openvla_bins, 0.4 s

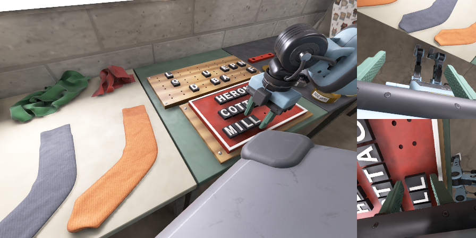R 237 -4 440, 0 67 74, 46 66 -59, 50. L -303 48 7, 0 67 74, 79 -46 41, 110. Base. Head -38 48. Camera 1171, 0 -67 -74

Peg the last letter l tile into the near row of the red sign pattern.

116 109 126 128 128 128 115 128 128 128 128 128 128 255 128 128 128 128 128
